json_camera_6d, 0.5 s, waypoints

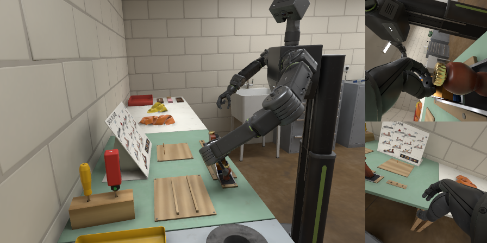R 263 -90 1524, 1 99 -11, -100 2 7, 32, tips 12 17 104, 20 62 105, 5 62 106, -8 34 56, -18 34 49. L 168 156 1053, -6 49 87, -71 59 -38, 27, tips 14 -20 105, 20 -58 105, 5 -60 105, -8 -35 47, -18 -35 43. Base. Camera 1357, -3 -96 -27
{"right": {"position": [0.263, -0.090, 1.524], "rotation": [-0.069, -0.113, -0.991, -0.998, 0.018, 0.067], "gripper": 0.032, "thumb": [0.012, 0.017, 0.104], "index": [0.020, 0.062, 0.105], "middle": [0.005, 0.062, 0.106], "ring": [-0.008, 0.034, 0.056], "little": [-0.018, 0.034, 0.049]}, "left": {"position": [0.168, 0.156, 1.053], "rotation": [0.698, 0.643, -0.316, -0.714, 0.585, -0.385], "gripper": 0.027, "thumb": [0.014, -0.020, 0.105], "index": [0.020, -0.058, 0.105], "middle": [0.005, -0.060, 0.105], "ring": [-0.008, -0.035, 0.047], "little": [-0.018, -0.035, 0.043]}, "base": [0.000, 0.000, 0.000]}

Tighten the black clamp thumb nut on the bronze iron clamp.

{"right": {"position": [0.263, -0.090, 1.524], "rotation": [-0.069, -0.115, -0.991, -0.998, 0.017, 0.067], "gripper": 0.033, "thumb": [0.012, 0.016, 0.104], "index": [0.020, 0.061, 0.105], "middle": [0.005, 0.062, 0.106], "ring": [-0.008, 0.034, 0.056], "little": [-0.018, 0.033, 0.048]}, "left": {"position": [0.166, 0.155, 1.054], "rotation": [-0.292, 0.822, -0.489, -0.955, -0.282, 0.096], "gripper": 0.012, "thumb": [0.012, -0.032, 0.102], "index": [0.020, -0.053, 0.104], "middle": [0.005, -0.053, 0.104], "ring": [-0.008, -0.035, 0.048], "little": [-0.018, -0.035, 0.043]}, "base": [0.000, 0.000, 0.000]}
